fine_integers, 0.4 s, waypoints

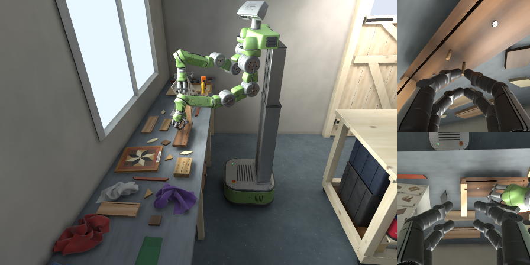R 532 153 1118, 0 0 -100, -1 100 0, 34, tips 19 -25 147, 18 25 146, -18 24 146, -18 -25 147. L 563 286 905, 23 -29 -93, 71 71 -4, 2, tips 18 7 147, 18 -11 147, -18 -6 146, -18 6 146. Base. Camera 221 1730 1729, 12 -85 -51, -99 -11 -5
53248,15279,111830,-172,31388,-32,3373,1873,-2493,14680,1842,2480,14629,-1842,2445,14647,-1842,-2492,14690,56346,28636,90462,10637,25896,-2571,151,1804,684,14684,1842,-1067,14654,-1842,-606,14611,-1842,647,14602,0,0,0

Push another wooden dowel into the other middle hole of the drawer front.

53288,15317,111819,-171,31387,-29,3389,1873,-2528,14682,1842,2495,14625,-1842,2480,14656,-1842,-2472,14691,56354,28567,90103,10635,25898,-2573,0,1807,129,14457,1742,-279,14267,-1842,-101,14392,-1842,140,14384,9,6,3
